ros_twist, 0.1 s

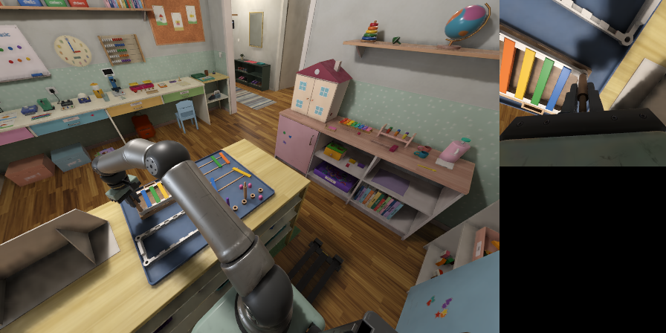R 670 168 114, 0 0 -100, -50 87 0, 16. Base. Camera -6 94 733, 55 -50 -67, -67 -74 0

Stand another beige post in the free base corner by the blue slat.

twist: {linear: {x: 0.000, y: 0.000, z: 0.000}, angular: {x: 0.00, y: 0.00, z: 0.00}}
gripper: {position: 0.033}
cmd_vel: {linear: {x: 0.000, y: 0.000}, angular: {z: 0.00}}
